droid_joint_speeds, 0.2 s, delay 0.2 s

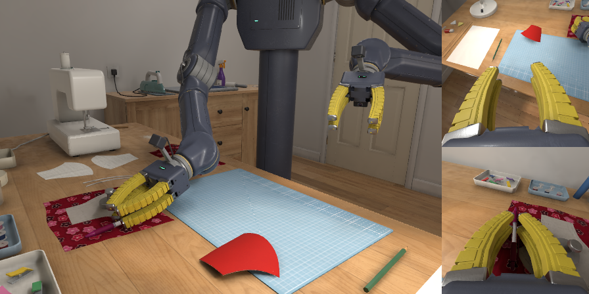R joints 46 -4 -57 27 -34 -54 -59, 855 -121 24, 89 -32 -31, -34 -94 0, 7. L joints 18 52 -43 127 27 -72 -105, 567 279 178, 82 -11 -56, -14 -99 0, 60. Camera 1312 265 311, -90 -35 -26, -36 93 0

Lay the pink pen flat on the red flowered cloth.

[-0.02, 0.02, 0.01, 0.06, 0.02, -0.02, -0.03, 0.93, 0.00, 0.00, 0.00, 0.00, 0.00, 0.00, 0.00, 0.46]
